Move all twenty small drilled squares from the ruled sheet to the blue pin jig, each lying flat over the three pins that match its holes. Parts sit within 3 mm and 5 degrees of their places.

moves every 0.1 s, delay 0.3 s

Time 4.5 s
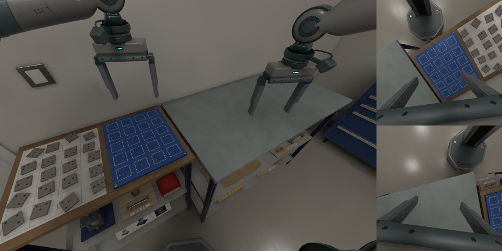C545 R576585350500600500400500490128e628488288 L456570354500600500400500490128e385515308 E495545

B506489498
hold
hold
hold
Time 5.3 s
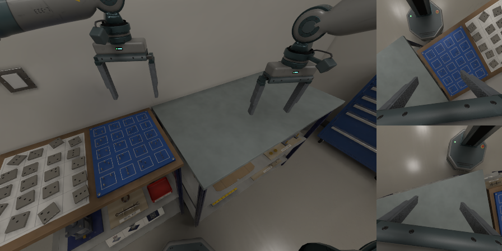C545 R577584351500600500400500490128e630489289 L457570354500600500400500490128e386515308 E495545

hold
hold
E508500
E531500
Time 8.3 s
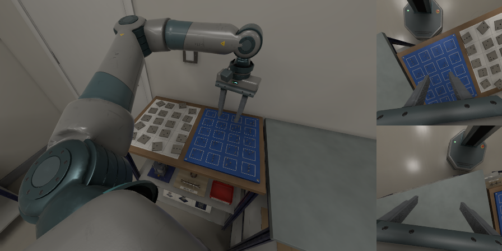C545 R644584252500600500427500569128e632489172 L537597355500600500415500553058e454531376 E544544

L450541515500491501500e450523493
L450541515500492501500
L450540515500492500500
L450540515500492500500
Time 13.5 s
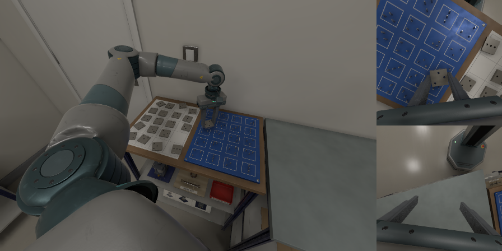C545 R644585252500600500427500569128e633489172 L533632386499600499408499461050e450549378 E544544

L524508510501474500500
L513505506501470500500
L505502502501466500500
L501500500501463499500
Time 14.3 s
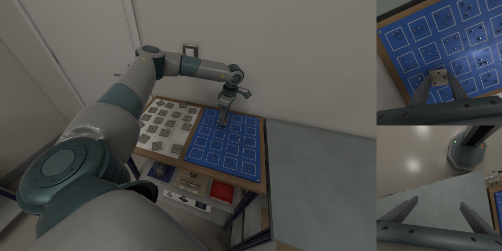C545 R644583252500600500427500569128e632488171 L549634392500600500456500410050e466550378 E544544

hold
hold
hold
L499498500
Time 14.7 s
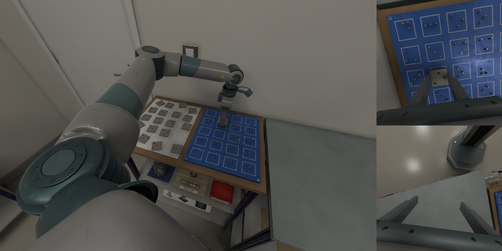C545 R644583252500600500427500569128e632488171 L549634392500600500467500405050e466550378 E544544

L499499500
L499503500
L499508500
L499511500500499500500
L499512500
L499509500
L499506499500500500510
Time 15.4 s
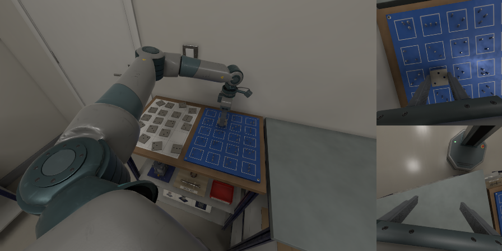C545 R644583252500600500427500569128e632488172 L549636392500600500467500405050e466551378 E544544

L499502499500500500509
hold
hold
hold
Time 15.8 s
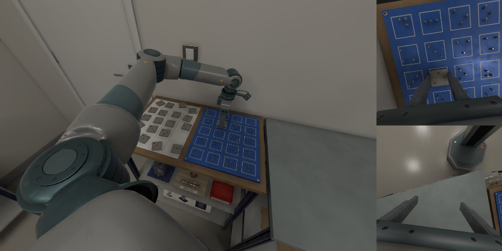C545 R644583252500600500427500569128e632488172 L549639392500600500468500405060e467552378 E544544

hold
hold
hold
L498499500
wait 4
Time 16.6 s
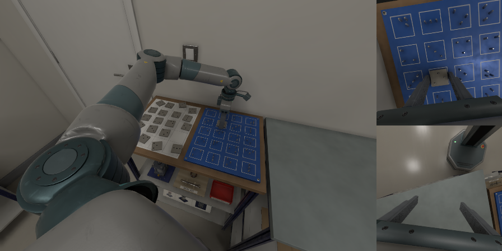C545 R644583252500600500427500569128e632488172 L549640393500600500468500405059e467552378 E544544

L499492499
L498484500
L494476504500499500500
L486474510500498500500
L477478518500496500500
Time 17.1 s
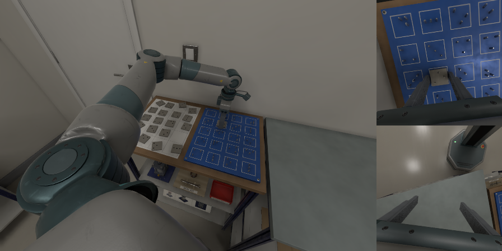C545 R644583252500600500427500569128e632488172 L548639393500600500468500405059e466552378 E544544

L467485526500494500500
L460492532500493500500
L456497535500493500500
L454500537500493500500e472499498
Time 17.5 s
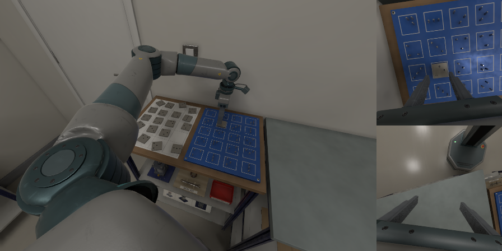C545 R644583252500600500427500569128e632488172 L543631397500600500471500404059e460549378 E544544

L453502537500494500500
L453503537500493500500
L454505537501493500500
L458508534501493500500
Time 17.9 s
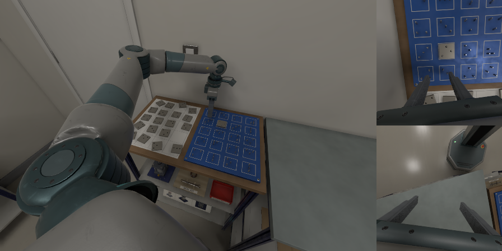C545 R644583252500600500427500569128e632488171 L529630409500600499479500402059e449549378 E544544

L464509529501494500500
L472509521500494500500
L481508514
L489505508501497501500
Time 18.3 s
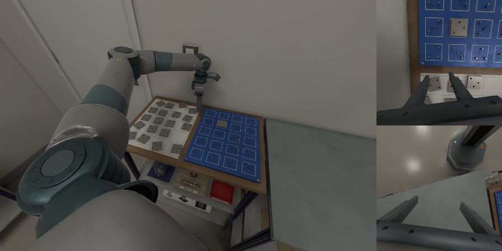C545 R644583252500600500427500569128e632488172 L514633421501600500487500401059e442551377 E544544

L495502503
hold
L499499499500500500500
hold
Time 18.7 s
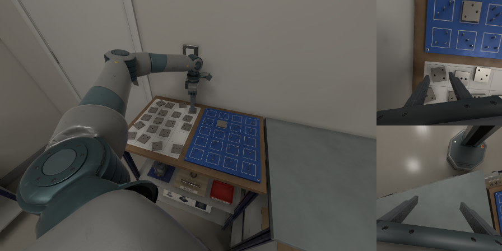C545 R644583252500600500427500569128e632488172 L508636426500600500491500400059e440552376 E544544

hold
hold
L501506498
L502513498
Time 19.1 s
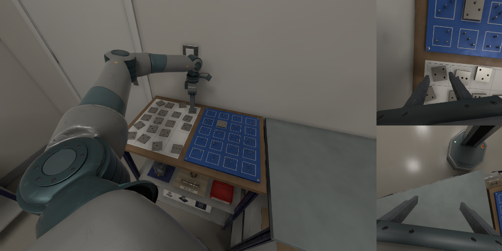C545 R644583252500600500427500569128e632488172 L508636426500600500492500400059e440552376 E544544

L502517498
L501516498
L500511499
L499507498
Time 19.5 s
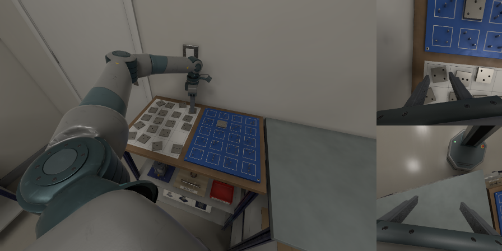C545 R644583252500600500427500569128e632488172 L508639426500600500492500400059e441554376 E544544

hold
hold
L500499499
L500499499500500500482
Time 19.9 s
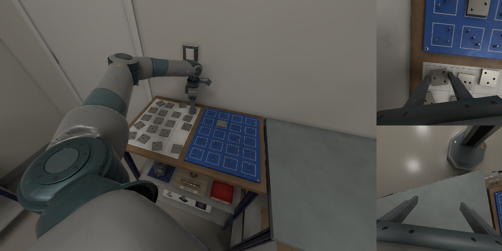C545 R644583252500600500427500569128e632488172 L508643426500600500492500400059e441555376 E544544

hold
hold
hold
hold
hold
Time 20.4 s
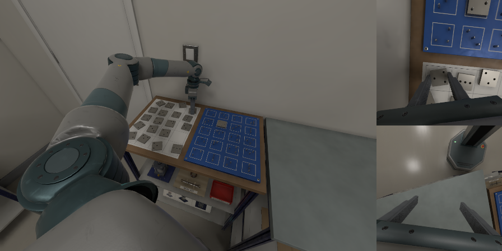C545 R644583252500600500427500569128e632488172 L508643426500600500492500400050e442555376 E544544

L500492499
L500484498500502500500
L503475491500508500500
L506472480500516500500
L511472466500522500500e493485498
L515476454500525500500
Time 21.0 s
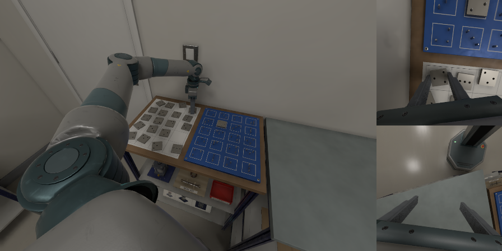C545 R644583252500600500427500569128e632488171 L509640426500600500490500400050e441554376 E544544

L518483444500525500500
L520489438500525500500
L522495436499525500500
L522500435499525500500
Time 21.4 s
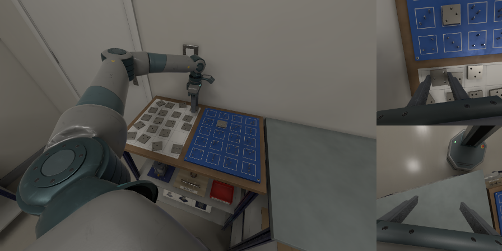C545 R644583252500600500427500569128e632488172 L513632415500600500466500406050e437549375 E544544

L520505440499525500500
L517508447499526500500e514502503
L513509460499526500500e514502503
L509508472499527500500e510500502
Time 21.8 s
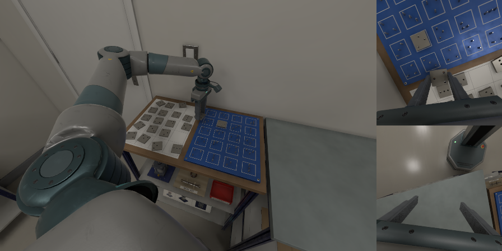C545 R644583252500600500427500569128e632488172 L520631394500600501440501420050e438549376 E544544

L504505484499534500500
L501502493500542500500
L500499497500548500500
L499499499500551500500
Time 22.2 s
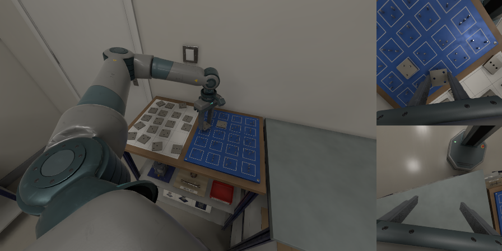C545 R644584252500600500427500569128e632489172 L524634381500600500418500442050e441550376 E544544

L499499499500551500500e503499501
Re502499503 L500498500500549500500
L500498499500535500500e503498500
Re500505502 L499500499
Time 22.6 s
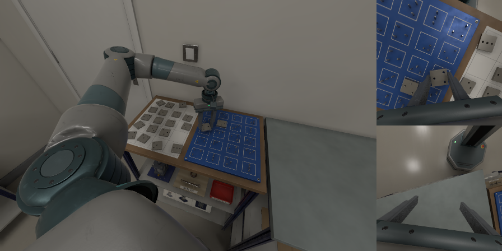C545 R644583252500600500427500569128e632488172 L524634380500600500400500494050e441550376 E544544

Le502497500
Re502496504
Le503504501
hold
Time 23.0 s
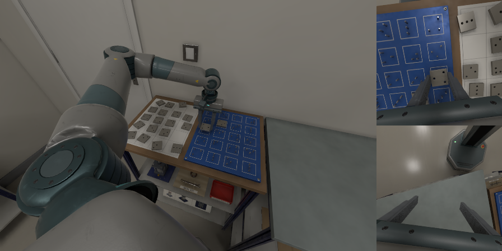C545 R644582252500600500427500569128e632488171 L524633380500600500405500531050e441548376 E544544

hold
hold
hold
L499503498500501500500
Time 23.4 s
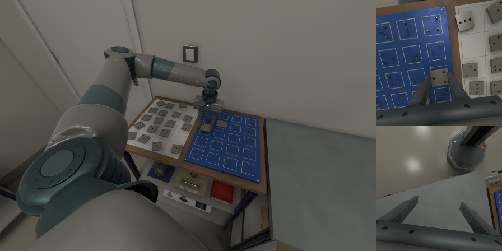C545 R644584252500600500427500569128e633489172 L524635380500600500405500532050e441551376 E544544

L498508498
L498513499
L499513500
L500510500
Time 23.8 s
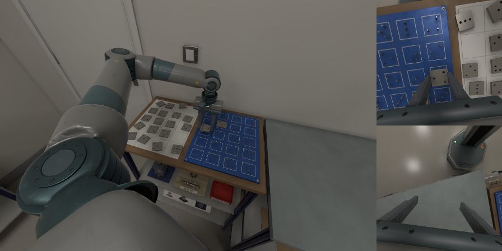C545 R644585252500600500427500569128e633489172 L524636380500600500405500532050e441551377 E544544

L499506499500500500510
L499502499500500500508
hold
hold
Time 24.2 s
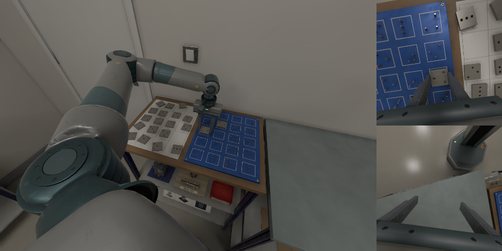C545 R644585252500600500427500569128e633489172 L524641380500600500405500533050e442553376 E544544

L500499499
hold
hold
hold
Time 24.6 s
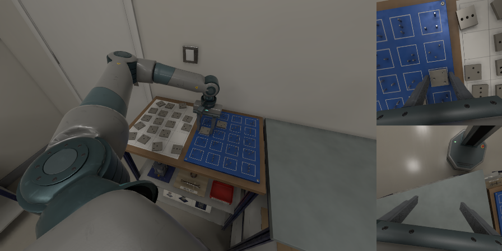C545 R644585252500600500427500569128e633489172 L524641380500600499405500533058e442553377 E544544

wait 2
L499492499
L498484500
L491476502
L480475506501501500500
L466482512
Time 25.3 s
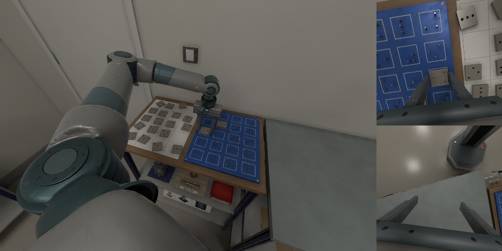C545 R644585252500600500427500569128e633489172 L524639380500600499405500533058e441553376 E544544

L454493516500502500500
L449503518
L451508517500502500500e460503486
L461509514500502500500e471502489
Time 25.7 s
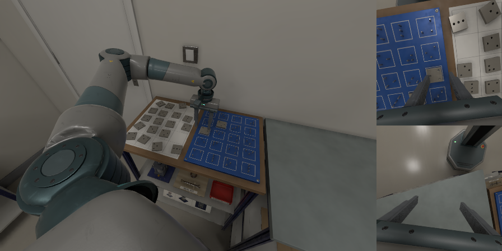C545 R644585252500600500427500569128e632489172 L517633383500600500406500534058e431551374 E544544

L473508510
L485505505
hold
hold
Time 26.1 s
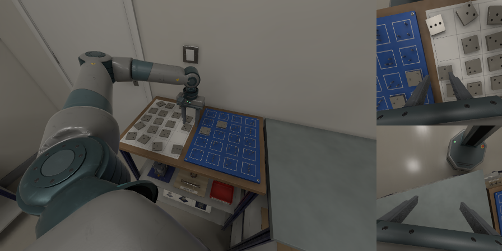C545 R644584252500600500427500569128e633489172 L502636389500600500407500536058e420552370 E544544

hold
hold
L499507499
L500514499
L500518499
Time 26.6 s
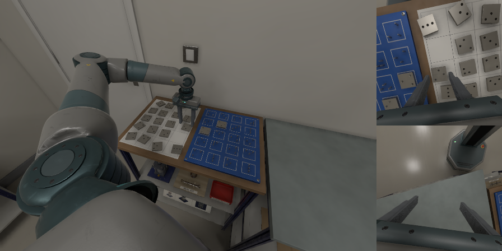C545 R644584252500600500427500569128e633489172 L499637390500600500407500536058e418552369 E544544

L500516499
L499511499
L499507499
hold
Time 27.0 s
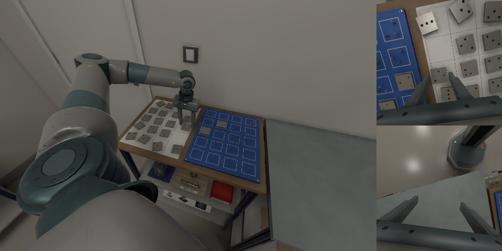C545 R644584252500600500427500569128e633489172 L499641390500600500407500536058e419554370 E544544

hold
hold
L500499499500500500482
hold
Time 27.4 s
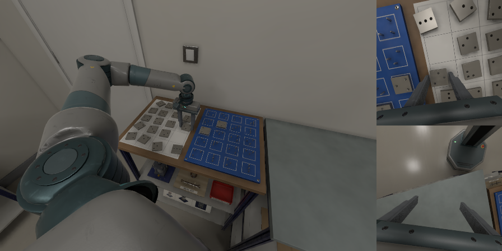C545 R644584252500600500427500569128e633489172 L499644390500600500407500536058e419554370 E544544

hold
hold
hold
hold
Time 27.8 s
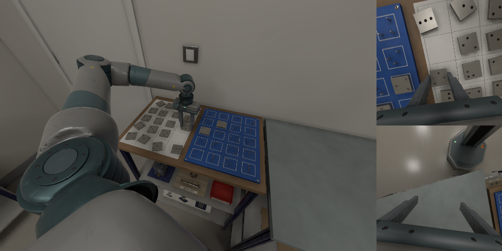C545 R644584252500600500427500569128e633489172 L499644390500600500407500536050e419554370 E544544

L500492499
L501484499
L509476496
L518472492
L533473487
L546476483e540488514
L556483479500499500500
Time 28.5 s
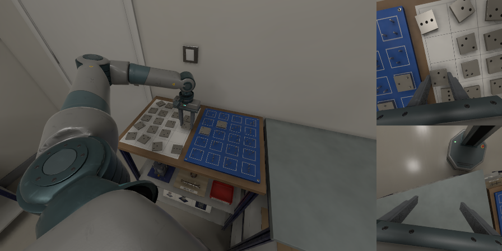C545 R644584252500600500427500569128e633489172 L501639389500600500407500536050e420553370 E544544

L562489477
L564494476
L565497475
L565498475500499500500
